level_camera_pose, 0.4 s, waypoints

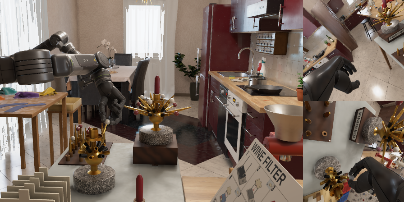R -144 285 1039, -5 57 -82, 71 60 37, 11, tips 15 32 124, 24 56 126, 6 59 125, -10 43 56, -22 41 52. L -331 208 1577, 9 100 1, -99 9 -9, 26, tips 15 -26 125, 21 -67 125, 4 -67 125, -12 -67 122, -28 -70 109. Base. Camera 1391, 0 20 98, 100 -2 0
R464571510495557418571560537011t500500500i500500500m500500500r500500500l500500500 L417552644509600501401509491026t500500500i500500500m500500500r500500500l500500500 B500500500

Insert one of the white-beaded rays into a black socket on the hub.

R464572509496557418571559538000t501508498i499496499m500496499r500499500l501500500 L417552644509600501401509491025i500500499m499500500
